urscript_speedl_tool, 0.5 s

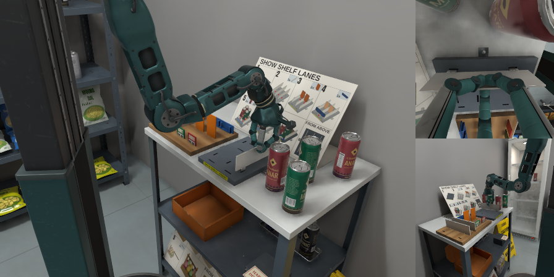R 179 523 894, -7 100 -3, -98 -7 -16, 0, tips 0 -5 151, 5 3 150, -10 5 152. Base. Camera 600, 1 48 88, 100 -2 0

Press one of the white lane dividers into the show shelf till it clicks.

speedl(in_tool([0.000, -0.003, 0.028, 0.00, 0.00, 0.00]), a=5)
rq_move(162)
set_thumb([0.000, 0.000, 0.000])
set_index([0.000, 0.000, 0.000])
set_middle([0.000, 0.000, 0.000])
set_base([0.000, 0.000, 0.000])
